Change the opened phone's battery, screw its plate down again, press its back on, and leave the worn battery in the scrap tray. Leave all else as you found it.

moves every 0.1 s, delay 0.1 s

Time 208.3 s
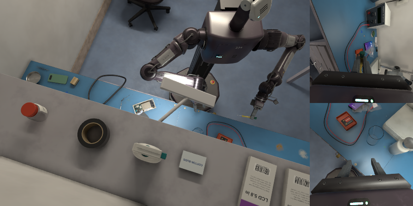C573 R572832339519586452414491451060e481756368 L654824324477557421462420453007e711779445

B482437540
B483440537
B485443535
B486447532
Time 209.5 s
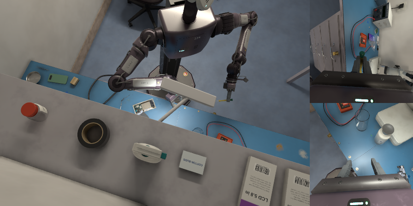C573 R538832345530586458428491431060e446756353 L622823350497557418474420445007e653779479

B500500500
hold
hold
hold
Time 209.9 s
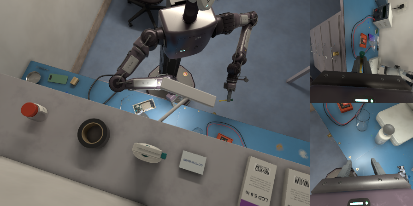C573 R539832345529586458428491431060e446756353 L623824350496557418474420445007e653779479

hold
hold
hold
hold
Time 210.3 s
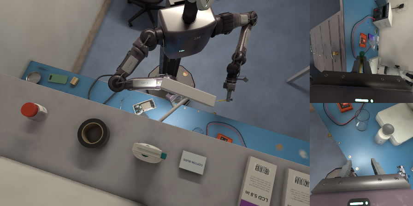C573 R539832345530586458428491431060e446756353 L623824350496557418474420445007e653779479

hold
hold
hold
hold
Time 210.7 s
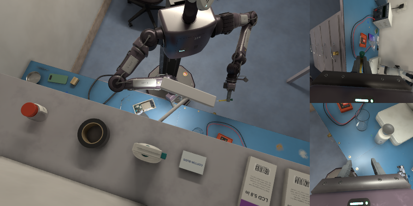C573 R539832345530586458428491431060e446756353 L623824350496557418474420445007e653779479

hold
hold
hold
hold
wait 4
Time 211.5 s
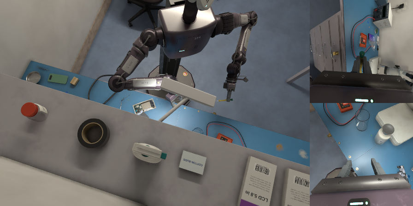C573 R539832345530586458428491431060e446756353 L623824350496557418474420445007e653779479

hold
hold
hold
hold
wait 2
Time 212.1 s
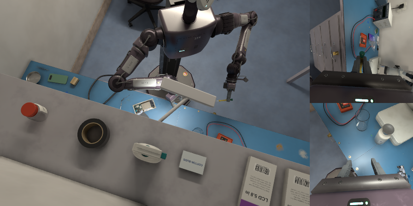C573 R539832345530586458428491431060e446756353 L623824350496557418474420445007e653779479

R492499497500498501506
R483500492501496503500
R470500486501493505500
R459500480502490508500
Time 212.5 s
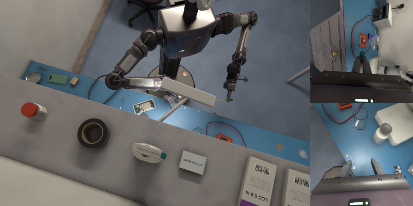C573 R532832341528587460433488427060e438753359 L623824350496557418474420445007e653779479

R452501476502488509500
R449501474502487509500
R448501474503487509500
R448502474503487509500
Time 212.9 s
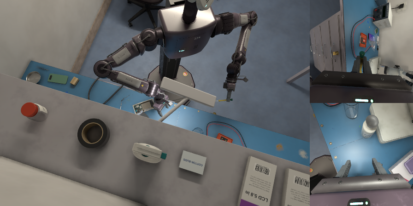C573 R510833329522592469450483415066e426747374 L622824350496557418474420445007e653779479

R448503474503486509500
R448504474503486509500
R448505474504486508500
R449505474504486508500
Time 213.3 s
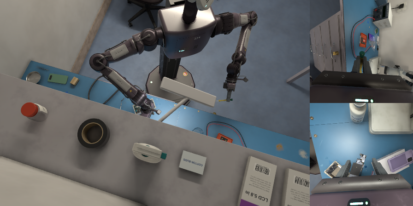C573 R487835317516596478471483406066e423746379 L623824350496557418474420445007e653779479

R449506474504486508500e502498494
R449508475504486507500e505497489
R449509475504486507500
R450511475504486507500
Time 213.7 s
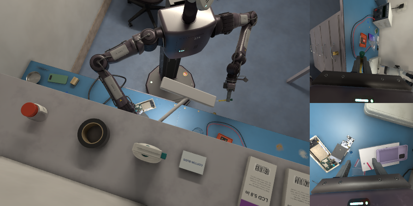C573 R464838305510599487494488401066e424745376 L622824350496557418474420445007e653779479

R450513475504486506500
R450514475505486506500
R453517477505486506500
R457520478504488505500
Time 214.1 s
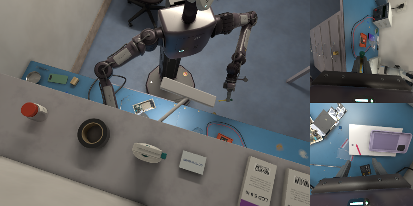C573 R440847292503600497518497402066e433748364 L622824350496557418474420445007e653779479

R467522484503491504500
R478521489502494503500
R489517495500497502500
R497511500
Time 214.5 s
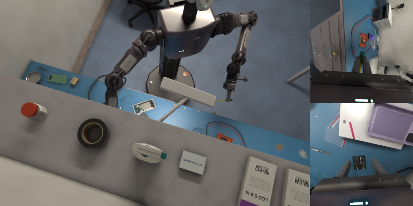C573 R432855288500600500526500403066e444754355 L622824349496557418474420445007e653779479

R500505502
R501501501500500500500
hold
hold
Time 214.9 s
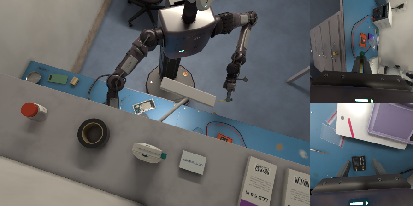C573 R432856288500600500526500403066e445755354 L622823350496557418474420445007e653779479

hold
hold
hold
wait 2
R501498502
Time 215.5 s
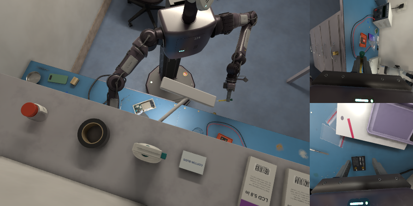C573 R432856288500600500526500403066e445755354 L622824350496557418474420445007e653779479

hold
hold
hold
hold
